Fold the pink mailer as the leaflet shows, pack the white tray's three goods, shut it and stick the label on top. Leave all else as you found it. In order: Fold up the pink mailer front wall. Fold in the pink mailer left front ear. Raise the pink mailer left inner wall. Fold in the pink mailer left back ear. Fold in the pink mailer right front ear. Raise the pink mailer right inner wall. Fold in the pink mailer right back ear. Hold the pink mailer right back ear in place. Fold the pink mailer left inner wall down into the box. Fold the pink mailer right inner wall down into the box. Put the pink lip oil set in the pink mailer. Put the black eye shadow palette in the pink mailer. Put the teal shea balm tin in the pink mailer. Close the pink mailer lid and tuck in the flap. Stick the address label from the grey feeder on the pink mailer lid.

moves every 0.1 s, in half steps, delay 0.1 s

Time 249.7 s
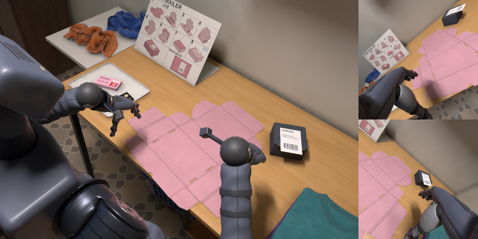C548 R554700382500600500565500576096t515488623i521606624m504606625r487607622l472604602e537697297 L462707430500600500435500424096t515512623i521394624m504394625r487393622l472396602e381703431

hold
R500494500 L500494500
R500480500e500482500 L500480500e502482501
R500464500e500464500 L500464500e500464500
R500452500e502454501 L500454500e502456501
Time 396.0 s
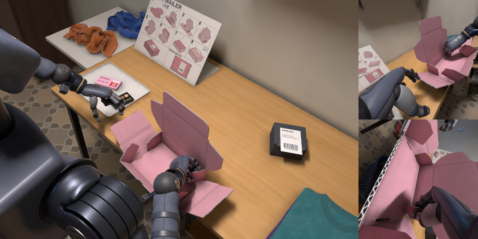C548 R520734396563576519471500596000t516538624i521550624m504549624r488550620l472549609e499704286 L442719450534588468408525470073t515497625i523410625m506409625r490460566l478461560e342639440

L465528495485468495500
L472532485485470495500
L486540467486474496500
L499536464492482499500
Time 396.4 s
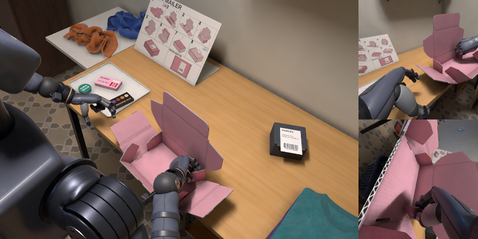C548 R520734396563576519471500596000t516538624i521550624m504549624r488550620l472549609e499704286 L436724448544584467417524450073t515497625i523410625m506409625r490460566l478461560e335644434

L503520479496492498500
hold
hold
hold
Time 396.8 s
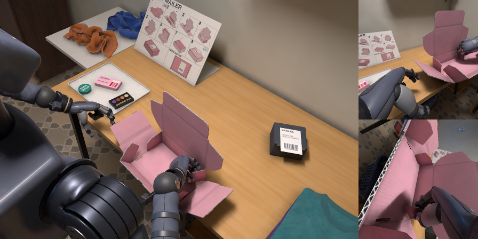C548 R520734396563576519471500596000t516538624i521550624m504549624r488550620l472549609e499704286 L436728444547582468420523445073t515497625i523410625m506409625r490460566l478461560e332650430

L503502499
L505502498
L523506482500496500500
L545512463503492499500
L551512450508486497500
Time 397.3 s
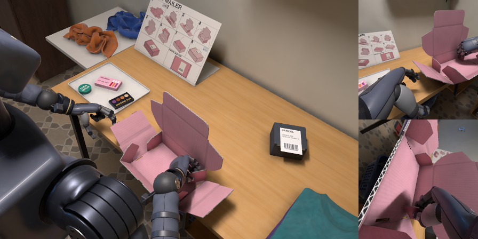C548 R520734396563576519472500596000t516538624i521550624m504549624r488550620l472549609e499704286 L440729441547582469421524443073t515497625i523410625m506409625r490460566l478461560e332651430

L543504449513482495500
L533496447520478496500
L530490448521476496500e492576431
L527490449521476496500i501500500e501572430
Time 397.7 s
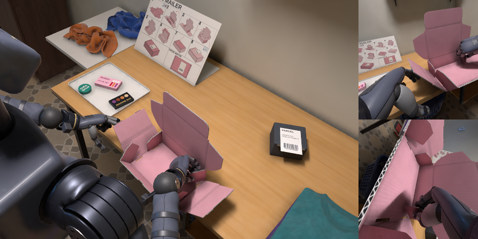C548 R520734396563576519472500596000t516538624i521550624m504549624r488550620l472549609e499704286 L449729429554584488432534435073t515497625i523410625m506409625r490460566l478461560e331671416

L528492451521474496500e509574425
L529496456519472502500
L529500460515470507500
L530502463512470508500
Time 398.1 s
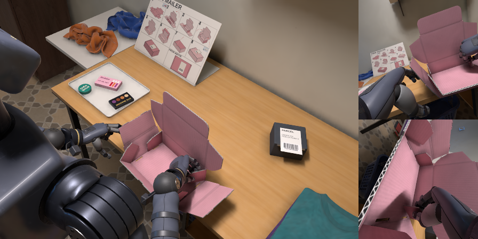C548 R520734396563576519472500596000t516538624i521550624m504549624r488550620l472549609e499703286 L454727420553584511446543428073t515497625i524409625m506409625r490460566l478461560e336687401

L531504466511470509500
L531504466511470509500
L531502466513472510500
L534488482518478504500e558538454
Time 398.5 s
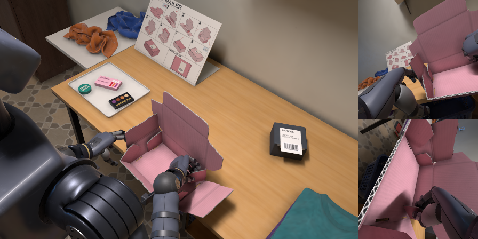C548 R520734396563576519472500596000t516538624i521550624m504549624r488550620l472549609e499703286 L459728415545585527460546421074t515497625i524408625m506409625r490460566l478461560e345697389

L536474503525486498500
L542472519527494499500
L545480522527500503500
L537490515518514508500
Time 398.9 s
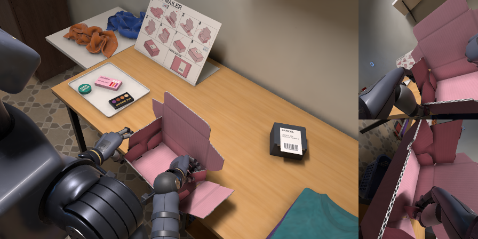C548 R520734396563576519472499596000t516538624i521550624m504549624r488550620l472549609e499703286 L467722417540578548467561429074t514499625i523410625m506409625r490460566l478461560e358705382

L527498503506528511500
L519502497499534513500t501498499
Rt508527488i499490496r500499500 L516502498498536514500i502499500
L517504497496534518500
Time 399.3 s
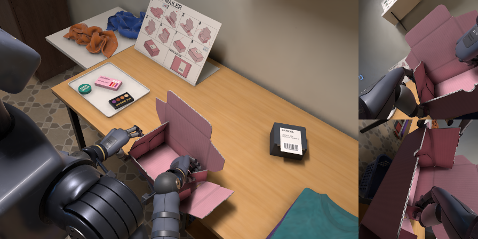C548 R520734396563576519472500596000t516538624i521550624m504549624r488549620l472549609e499703286 L470722417542580542449560438073t515498624i522411625m506409625r490460566l478461560e357703389

L520506494495532522500t501498500i503498500
L520508494493530525500e515478568
L519510493492528527500t501498501i503499501e521476571
L518512495491526529500
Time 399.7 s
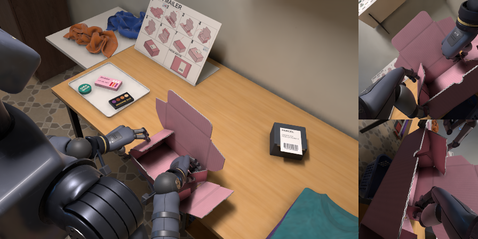C548 R520734396563576519472499596000t515538624i522550624m504549624r488549620l472549609e499704286 L474723416536589530426546450074t515497624i523408625m506409625r490460566l478461560e359697405

L517514497491524531500
L514514498492522532500i502502500
L513516495493518534500i502503500
L512516497493514536500
